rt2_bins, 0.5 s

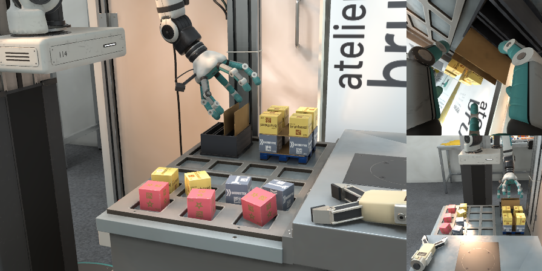R 457 281 149, 67 3 -75, 18 96 20, 137, tips 0 -76 147, 72 -23 147, 45 62 147, -45 62 147, -73 -23 147. Base. Camera 978 -974 446, -43 86 -28, 90 43 -4

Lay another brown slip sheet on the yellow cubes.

0 129 128 114 128 128 127 34 128 128 128 128 128 128 128 128 128 128 128 128 128 128 128 128 128 128
